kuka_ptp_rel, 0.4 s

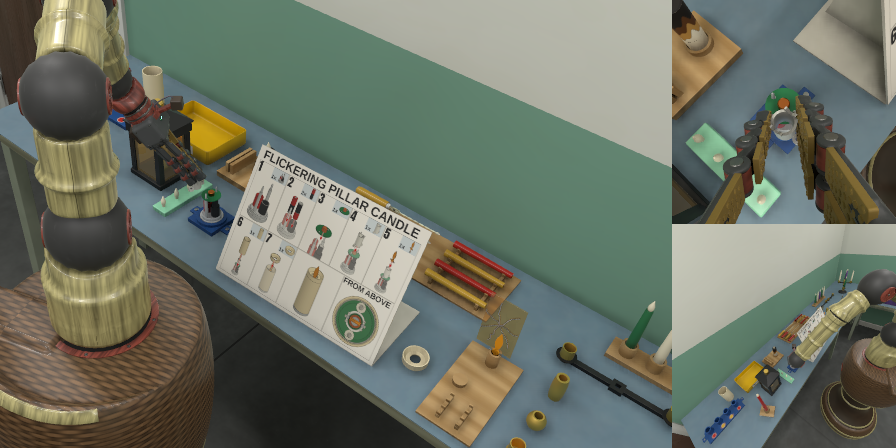R joints -30 1 67 76 -48 50 -49, 538 115 151, 25 -51 -83, -90 -43 0, 22. Torso joints 245. Base. Camera -626 -565 1183, 73 21 -66, 35 -93 9

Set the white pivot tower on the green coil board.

PTP_REL {A1 0.20, A2 -0.13, A3 0.05, A4 0.15, A5 -0.13, A6 -0.13, A7 -0.04}
GRIP(17.6)
